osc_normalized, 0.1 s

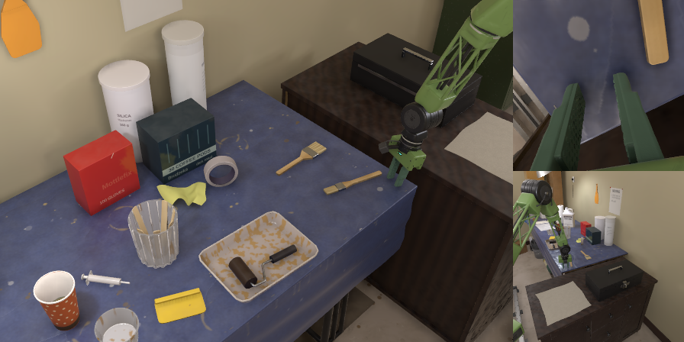R 785 44 745, 16 13 -98, 64 -77 0, 29. Base. Camera 887 1409 1974, 17 -72 -67, -97 -24 0

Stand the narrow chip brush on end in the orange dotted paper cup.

[0.043, -0.009, 0.061, 0.000, 0.000, 0.000, 0.45, 0.000, 0.000, 0.000]
